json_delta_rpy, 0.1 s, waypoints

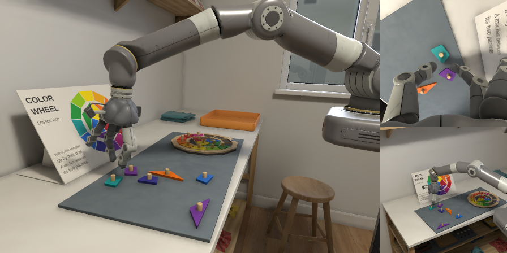R 659 471 82, 6 7 -100, 98 -21 4, 32, tips 0 -28 176, 30 125 157, 0 27 178, -30 124 157. Camera 121 934 341, 52 -82 -23, -84 -54 4

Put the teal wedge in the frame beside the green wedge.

{"arm": {"position": {"x": -1.1, "y": 18.1, "z": -11.3}, "rotation": {"roll": 0.5, "pitch": -0.2, "yaw": 0.2}, "grip": 0.22, "thumb": {"thumb_x": 0.0, "thumb_y": -0.7, "thumb_z": -0.7}, "index": {"index_x": 0.0, "index_y": -0.6, "index_z": 0.1}, "middle": {"middle_x": 0.0, "middle_y": 0.0, "middle_z": 0.1}, "ring": {"ring_x": 0.0, "ring_y": -0.3, "ring_z": 0.0}}}
